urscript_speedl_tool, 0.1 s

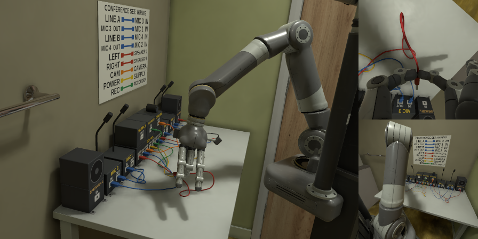R 50 487 914, -14 97 -17, 10 -16 -98, 0, tips 0 -15 157, 30 117 163, 0 9 160, -30 117 163. Camera 574, 2 30 95, 100 -7 0

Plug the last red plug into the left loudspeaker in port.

speedl(in_tool([-0.137, 0.143, 0.069, 0.06, -0.05, 0.35]), a=5)
rq_move(255)
set_thumb([0.000, 0.000, 0.000])
set_index([0.000, 0.000, 0.000])
set_middle([0.000, 0.000, 0.000])
set_ring([0.000, 0.000, 0.000])
